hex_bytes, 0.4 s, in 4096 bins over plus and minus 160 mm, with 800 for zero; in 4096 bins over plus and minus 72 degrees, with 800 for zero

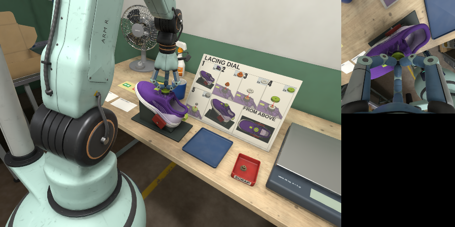R 1 383 694, 0 100 0, -8 0 -100, 8, tips 0 -12 132, 10 6 132, -11 5 132. Base. Camera 572, 3 59 81, 100 -6 0

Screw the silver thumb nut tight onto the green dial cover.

8008008007FE7FD827F268007888508A084F87175B87C88D800800800
